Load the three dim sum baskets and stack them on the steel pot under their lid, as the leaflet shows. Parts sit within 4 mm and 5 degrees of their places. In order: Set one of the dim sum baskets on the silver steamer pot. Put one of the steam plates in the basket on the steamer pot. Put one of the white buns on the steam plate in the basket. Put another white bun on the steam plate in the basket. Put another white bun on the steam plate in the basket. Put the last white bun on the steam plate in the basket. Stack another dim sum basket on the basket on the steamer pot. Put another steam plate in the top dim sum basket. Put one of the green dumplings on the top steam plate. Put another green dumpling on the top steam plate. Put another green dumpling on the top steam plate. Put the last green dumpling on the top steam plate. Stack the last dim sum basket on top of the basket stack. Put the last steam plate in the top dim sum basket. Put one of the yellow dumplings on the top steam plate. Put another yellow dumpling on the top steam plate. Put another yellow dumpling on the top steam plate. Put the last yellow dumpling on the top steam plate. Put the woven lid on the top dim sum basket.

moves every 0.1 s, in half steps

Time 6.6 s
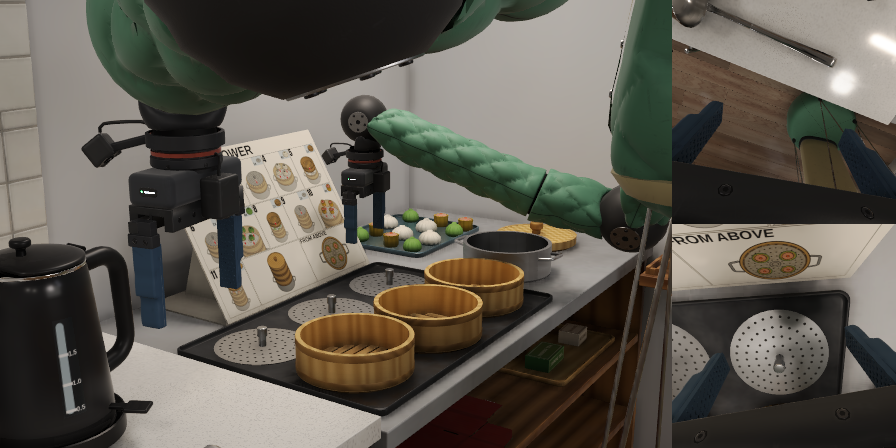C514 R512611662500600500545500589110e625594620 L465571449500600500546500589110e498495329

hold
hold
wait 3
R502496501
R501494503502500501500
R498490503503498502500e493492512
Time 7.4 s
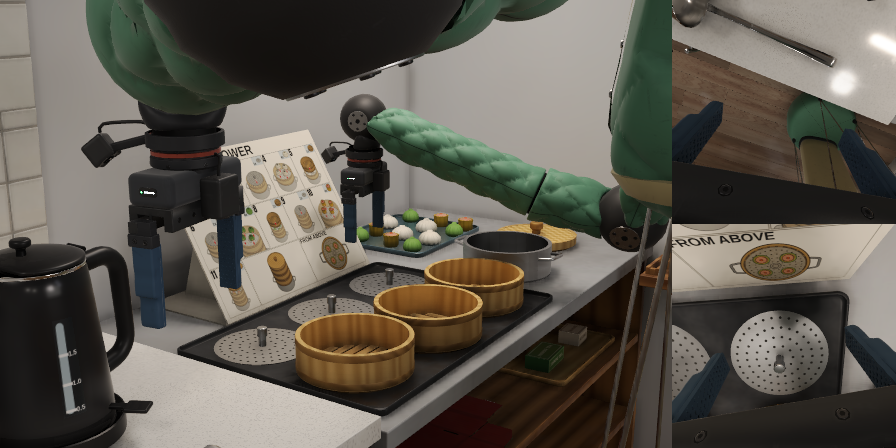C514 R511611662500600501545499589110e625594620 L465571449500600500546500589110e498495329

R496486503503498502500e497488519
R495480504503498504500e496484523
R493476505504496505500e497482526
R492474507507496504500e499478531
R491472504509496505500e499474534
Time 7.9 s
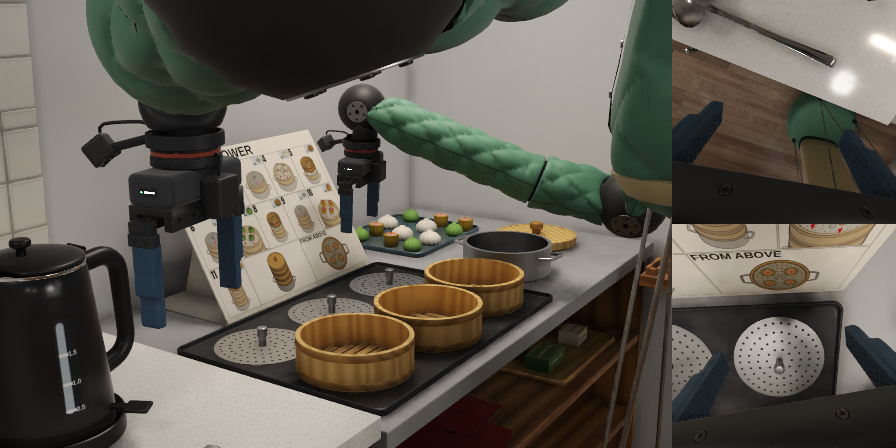C514 R509605664497600506543496590110e627590627 L465571449500600500546500589110e498495329

R489466503508494507500e502470538
R489464503508494507500e503466543
R492466502508494507500e506462547
R493466501508494507500e509460546
R494462499508492507500e508456548
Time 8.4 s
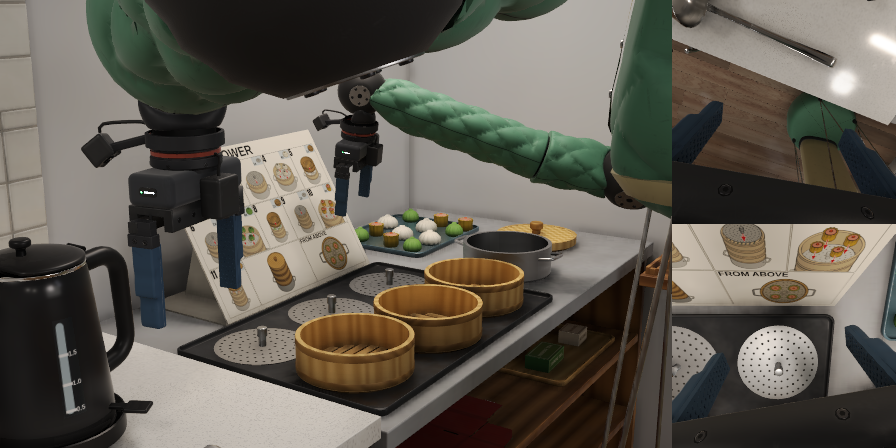C514 R506596664490599514538491592110e631580639 L465571449500600500546500589110e498495329

R497464496508492507500e511452550
R500468496508492507500e513448551
R503470495506492506500e516444550
R509472491507492504500e517440548
R515476490505492503500e519438547
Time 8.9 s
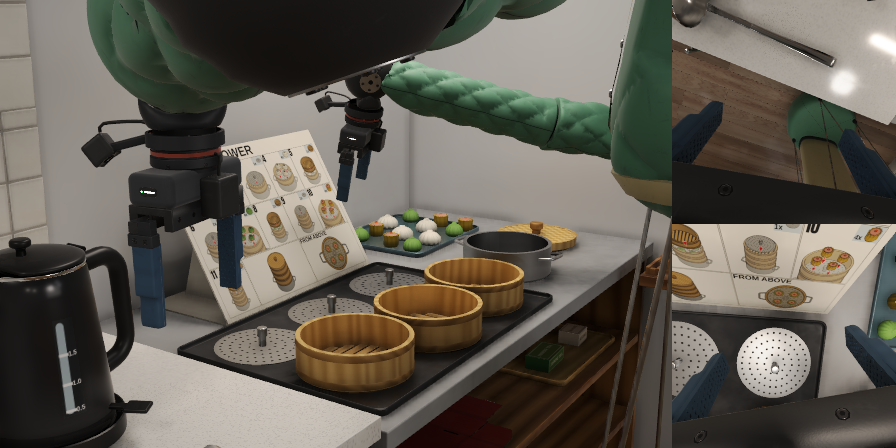C514 R506588662485597521531485594110e637564653 L465571449500600500546500589110e498495329

R519478490503494504500e522434547
R526482490503494504500e526432544
R532484488503494502500e528430541
R536490488500496500500e529428539
R543492489498496499500e531428535
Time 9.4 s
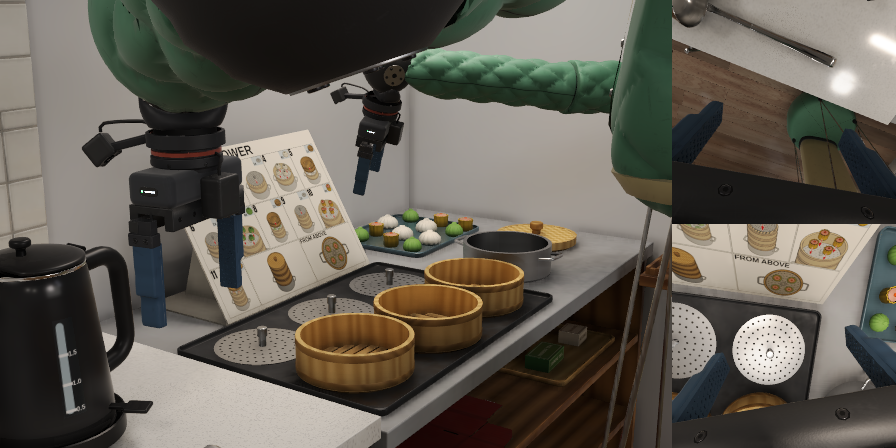C514 R512585659482596522527483595110e647544665 L465571449500600500545500589110e498495329

R550496489e535428531
R556498490497498498500e536426527
R561500488496500495500e537424525
R566502489496502495500e535430519
R570502489493504496500e540430515
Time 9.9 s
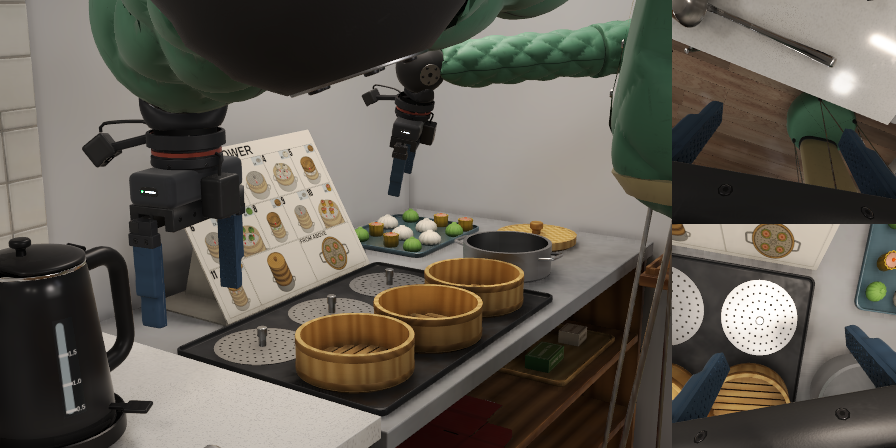C514 R530586656485597519526485595110e659522673 L465571449500600500546500589110e498495329

R573502488493504496500e540430511
R577502490494506494500e540434506
R575502489492508493500e539440503
R575502489491508495500e538438501
R578502488491510495500e540440497
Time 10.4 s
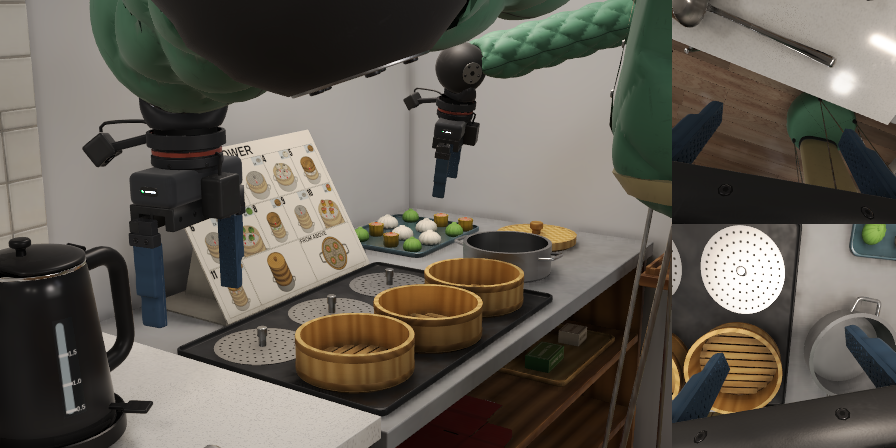C514 R550587653491599514532490594110e672501674 L465571449500600500546500589110e498495329

R573500488491510495500e535448494
R574500486491510495500e536448493
R570498486491510495500
R567498487491512495500
R562496487493512496500
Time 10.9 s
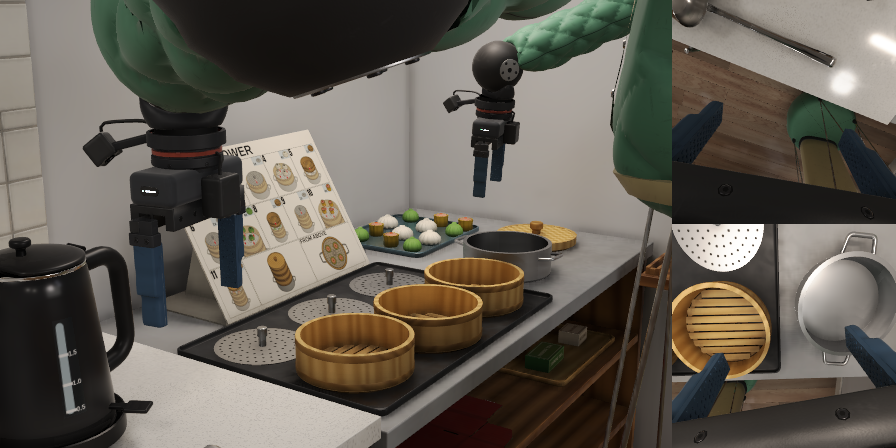C514 R569587650496600507541496591110e684486671 L465571449500600500546500589110e498495329

R558496486493510496500
R551496487493510496500
R544496488495510497500
R538496489497508498500e518488492
R534496489497506498500
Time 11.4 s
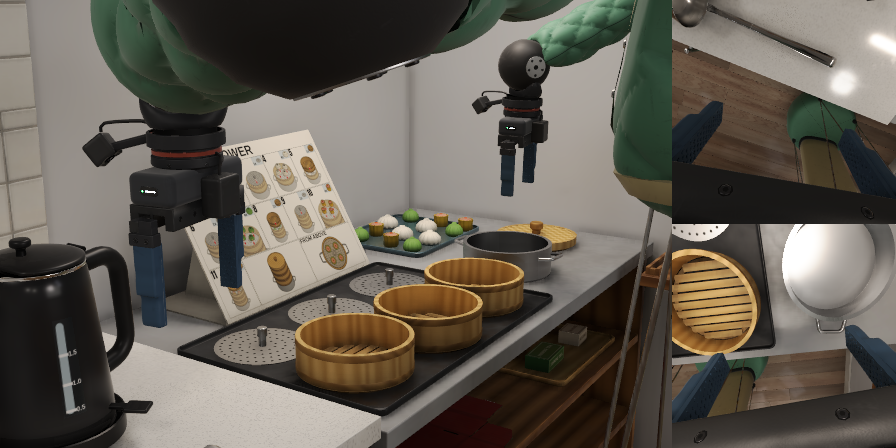C514 R580587647499600502548499587110e692476668 L465571449500600500546500589110e498495329

R528494490497506498500
R521496491497504498500
R515498494498504499500
hold
hold
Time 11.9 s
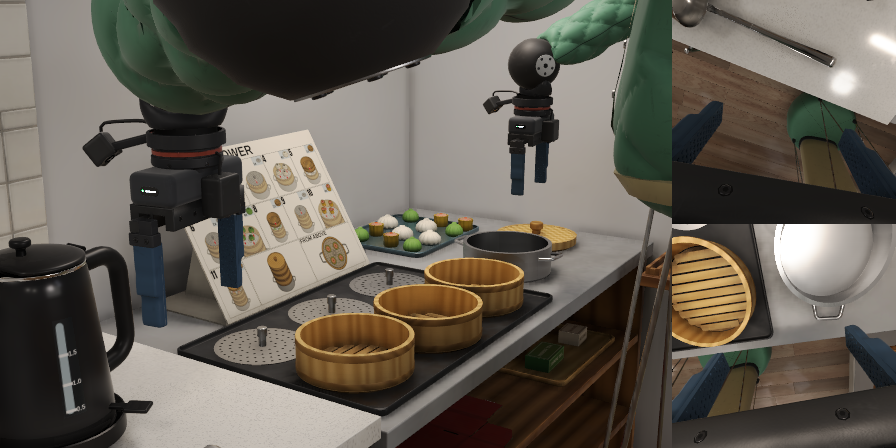C514 R585586645500600500552500585110e695473666 L465571449500600500546500589110e498495329

hold
hold
R502496497
R503494495
hold
hold
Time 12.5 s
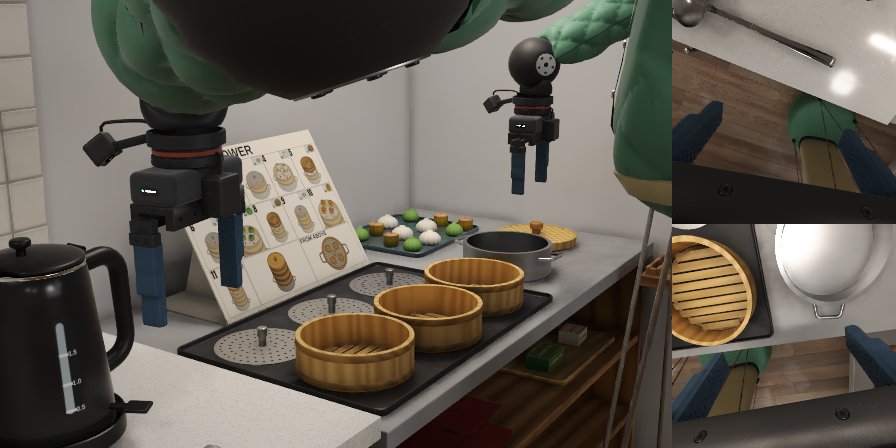C514 R585586645500600500552500585110e695472666 L465571449500600500546500589110e498495329

R494506485500490500500
R486516467500480500460
R474530444500466500460
R464540425500452500460
R458546415500446500460
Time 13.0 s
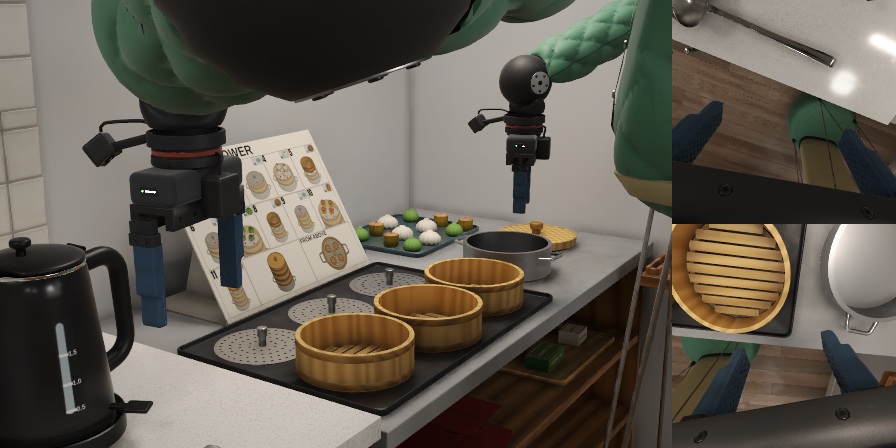C514 R578594631500600500524500597058e687483670 L465571449500600500545500589110e498495329

R457550412500444500461
R459552413500444500500
R461554414500446500500e418600512
R465554423500452500500
R470552438499460502500
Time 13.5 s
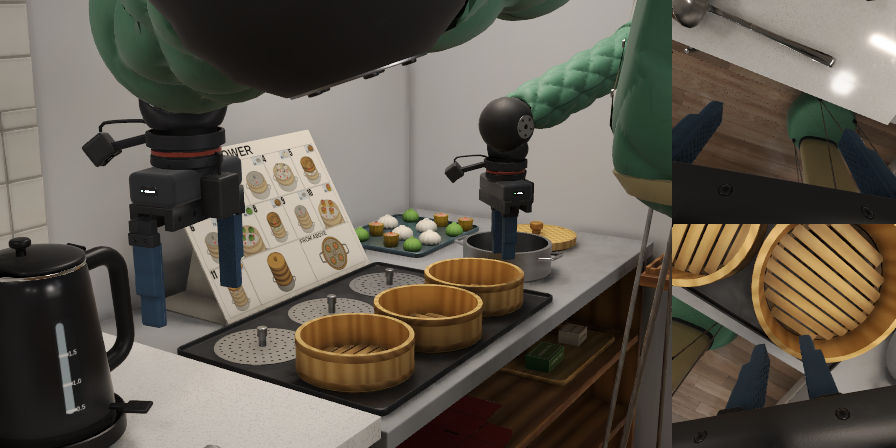C514 R567609609501600500474500597030e668509674 L465571449500600500546500589110e498495329

R481546455499474502500
R493530480500488500500
R500516491500494500500
hold
hold
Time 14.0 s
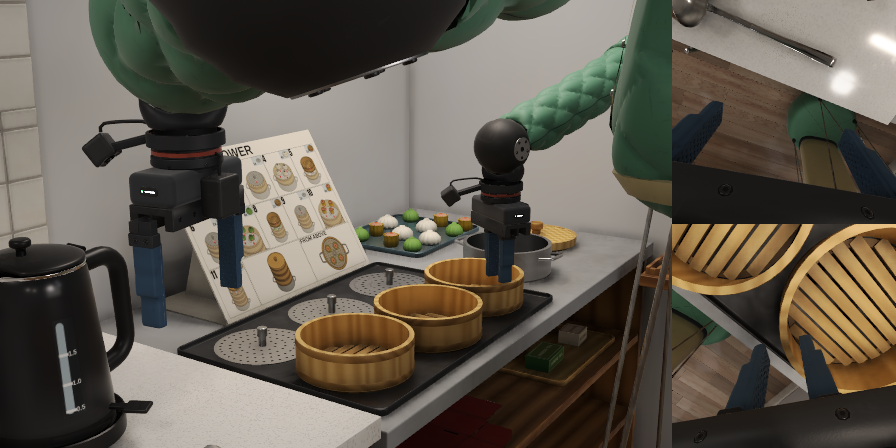C514 R565615605500600500465500594030e662518673 L465571449500600500546500589110e498495329

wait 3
R502498501
hold
R502498501
hold
hold
R502512501
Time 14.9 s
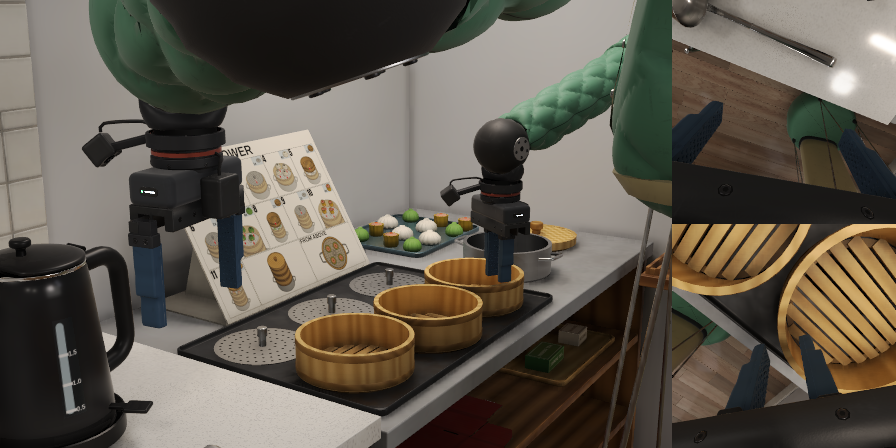C514 R564616605500600500465500594030e662518673 L465571449500600500546500589110e498495329

R502524501
R503532499502500501500
R503532499
R503526499
R503518499
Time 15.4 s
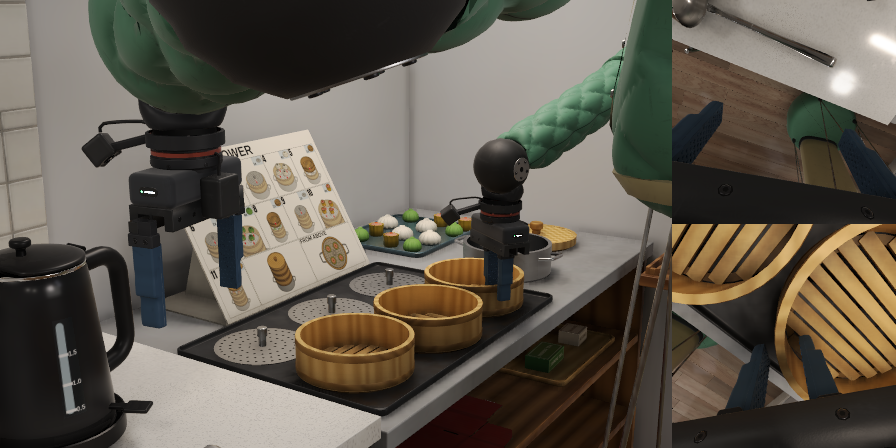C514 R564624606500600500465500594030e661522672 L465571449500600500546500589110e498495329

hold
R503500499
R502498501500500500470
hold
hold
hold
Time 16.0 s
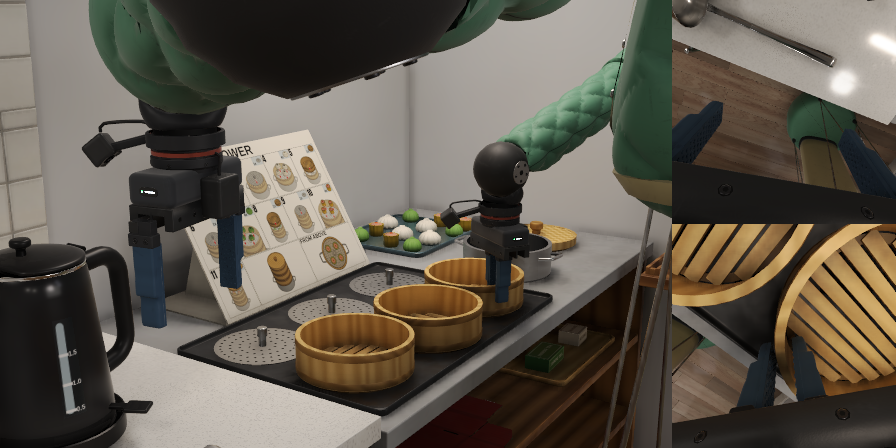C514 R564625605500600500465500594006e660522672 L465571449500600500546500589110e498495329

hold
hold
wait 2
R503480499
R505458503
R510430515
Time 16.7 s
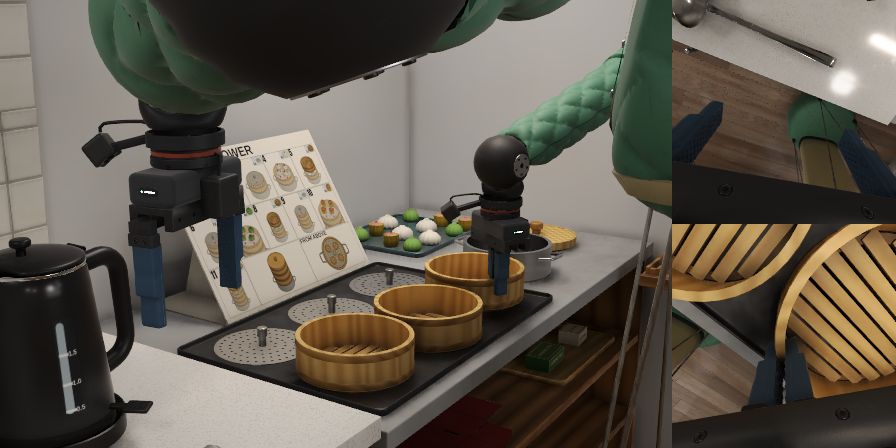C514 R565621606500600500465500594005e661520673 L465571449500600500546500589110e498495329

R515412531500502500500
R526412556500504500500
R537430578500504500500
R544458593499506502500
R548480602502506501500
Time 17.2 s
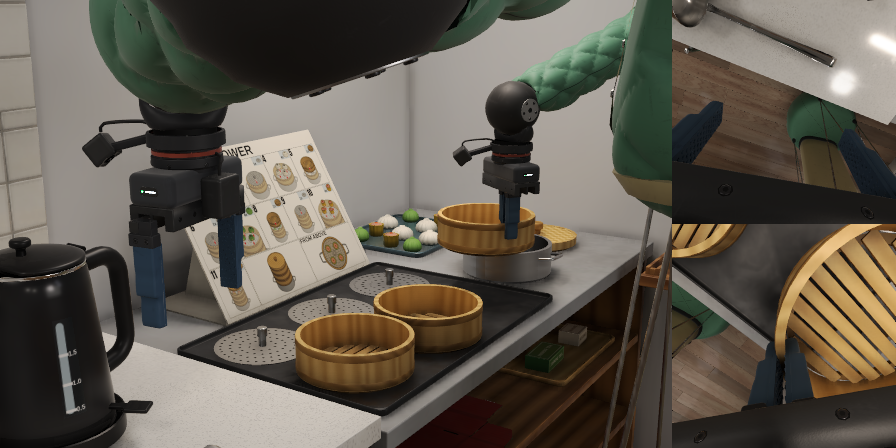C514 R572602623500600499469501595005e677497673 L465571449500600500546500589110e498495329

R549496605502506501500
R548502607502506501500
R544508598502506501500
R539510581503506499500
R528512557
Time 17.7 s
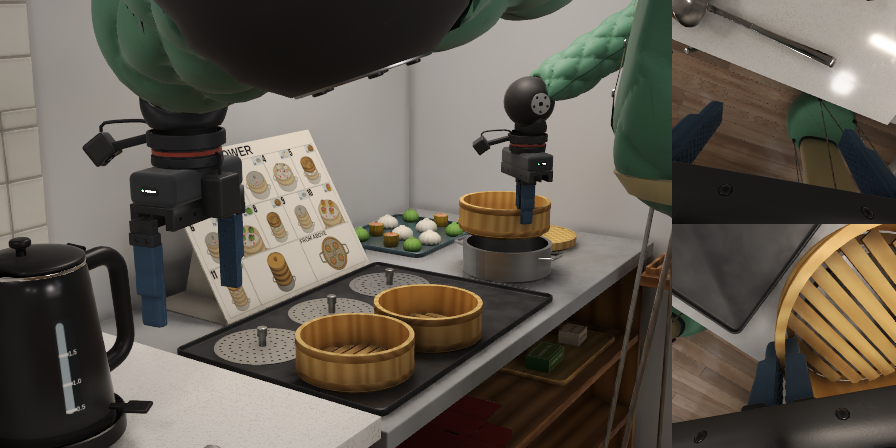C514 R584603650500600500474500597005e689480669 L465571449500600500545500589110e498495329

R517510535
R508506514
hold
hold
hold
hold
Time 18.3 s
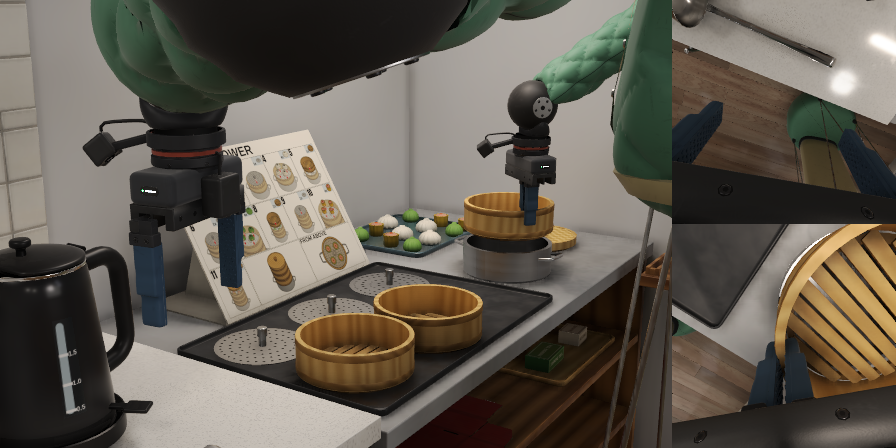C514 R587605655500600501474499597005e690479669 L465571449500600500546500589110e498495329

R502496497
R501496494
hold
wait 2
R500500500500502500500
R500502500
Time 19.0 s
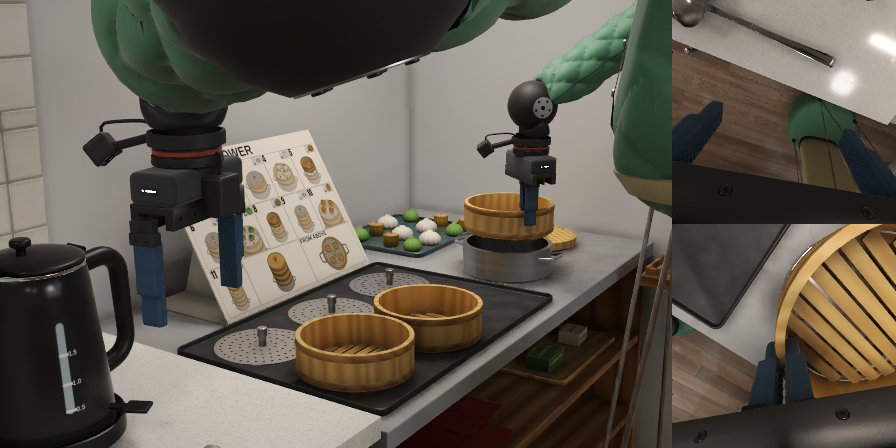C514 R587605654500600500475500597005e690479669 L465571449500600500546500589110e498495329

R500506500500500500500
R501510498
R501514498
R503516499
R503514499
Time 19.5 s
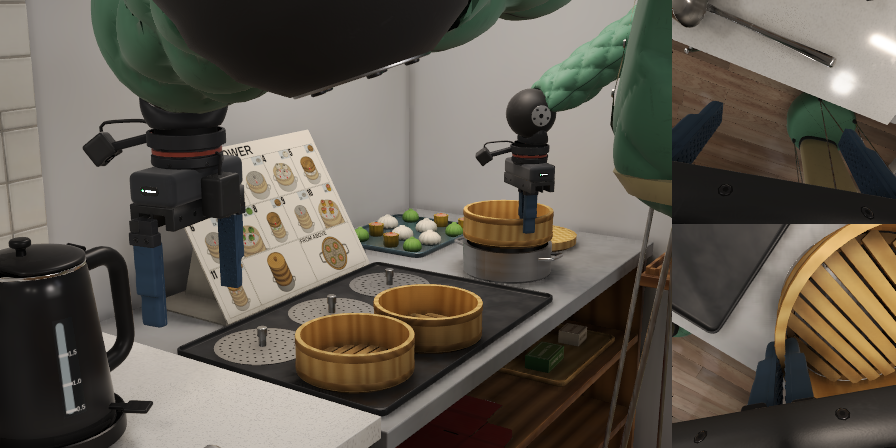C514 R586609654500600500475500597005e689482669 L465571449500600500546500589110e498495329

R501510498
R499508497
R499506497
hold
hold
hold
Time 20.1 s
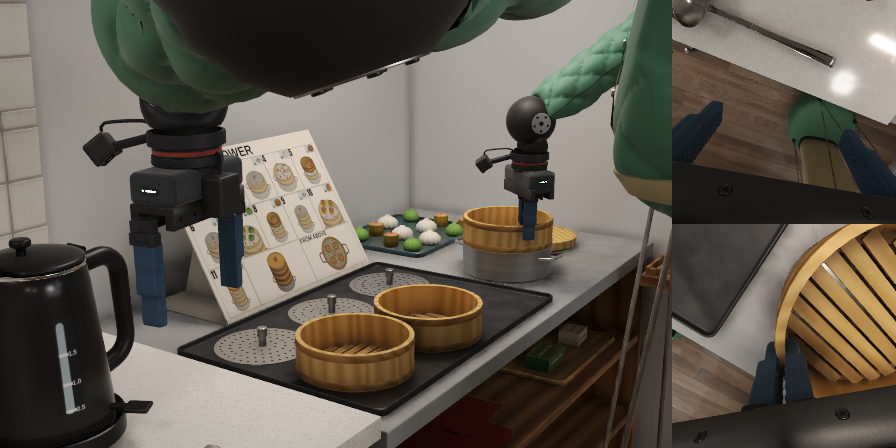C514 R586612654500600500475500597005e688483670 L465571449500600500546500589110e498495329

R501498498500500500517
hold
hold
hold
R503484499
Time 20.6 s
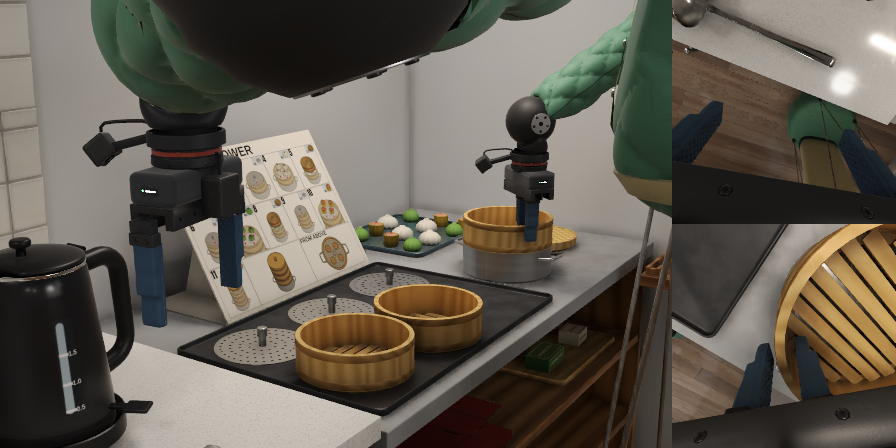C514 R586612654500600500475500597022e688484670 L465571449500600500546500589110e498495329

R503464499
R497434498
R489404496
R462414495
R422458493
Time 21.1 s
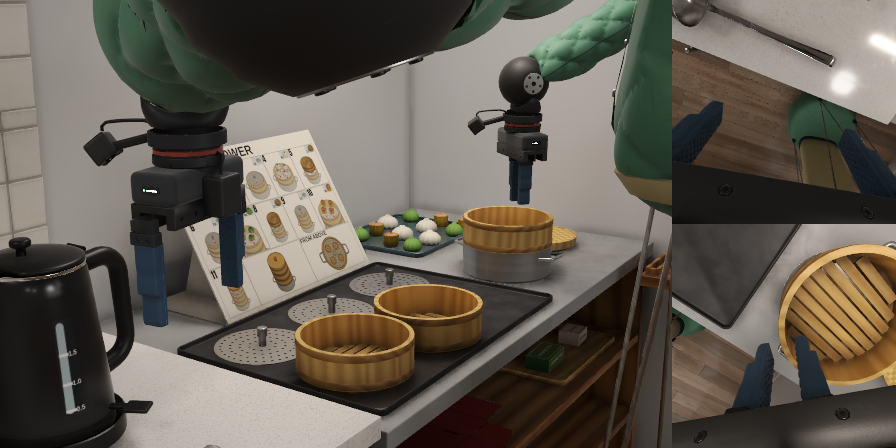C514 R580594654500600500475500597022e691477668 L466570449500600500545500589110e498495329

R391502494500500500510
R384534495e406608533
R387546494e399604526
R387548494e395598520
R388550491499500502500e390596512
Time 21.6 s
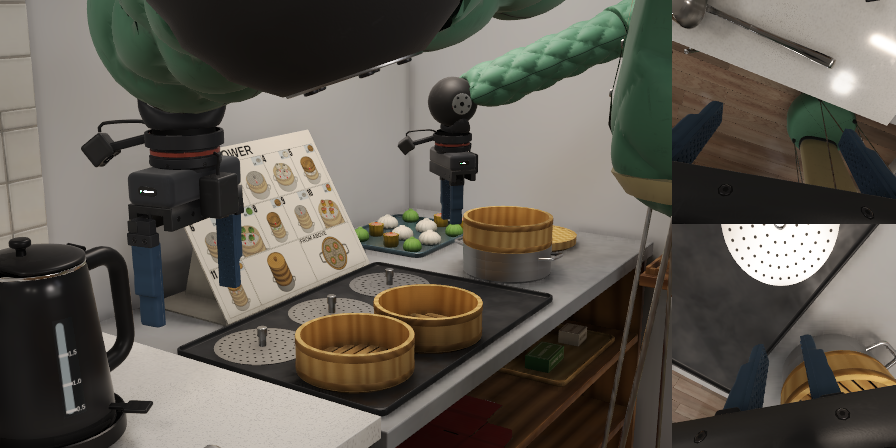C514 R548604653500600500475501597032e667503675 L465571450500600500546500589110e498495329

R389546489
R397548491
R407554494
R431554496
R461546497
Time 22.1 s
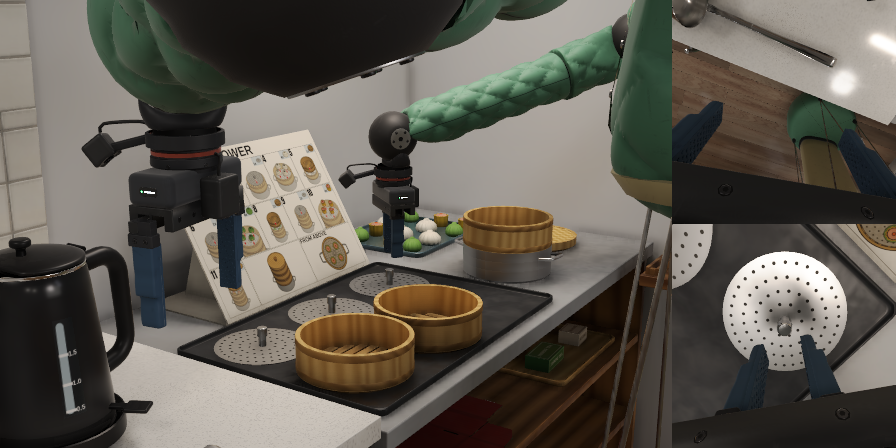C514 R523619651500600499475501597032e643523675 L465571449500600500546500589110e498495329

R487530499
hold
hold
hold
hold
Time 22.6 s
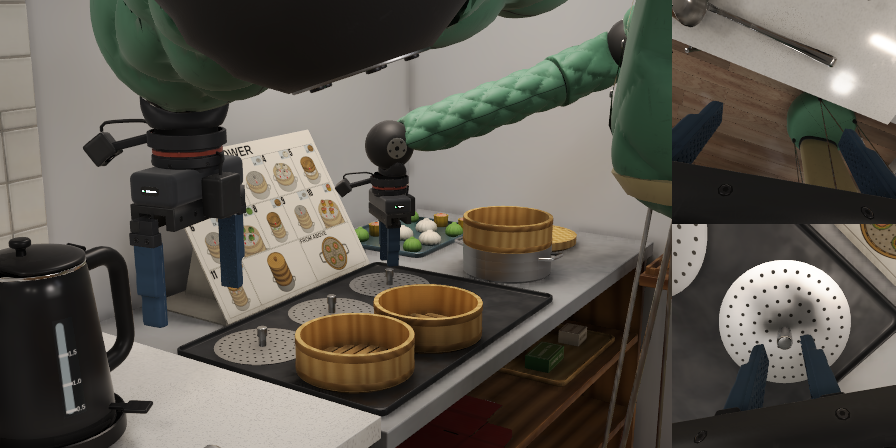C514 R522622651500600499475500597032e640526674 L466571449500600500545500589110e498495328

hold
hold
R502498501
R502498501
hold
hold
